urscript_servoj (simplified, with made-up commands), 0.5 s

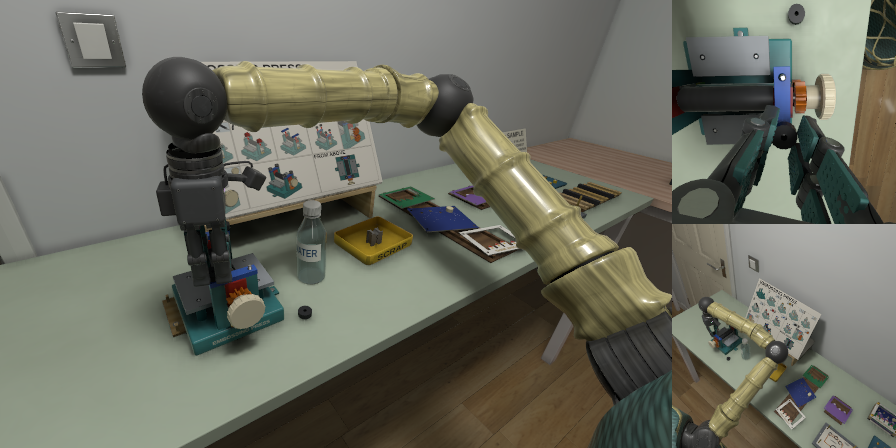R joints 127 40 75 103 -61 -93 -154, 680 -130 151, 0 0 -100, -55 83 0, 22. Torso joints 395. Base. Camera 395 201 458, 25 -83 -49, -95 -31 5
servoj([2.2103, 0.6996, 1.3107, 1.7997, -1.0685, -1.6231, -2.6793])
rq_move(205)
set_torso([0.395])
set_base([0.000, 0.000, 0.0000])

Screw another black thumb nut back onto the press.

servoj([2.3021, 0.6763, 1.1809, 1.8007, -1.0109, -1.5483, -1.8829])
rq_move(227)
set_torso([0.397])
set_base([0.000, 0.000, -0.0002])
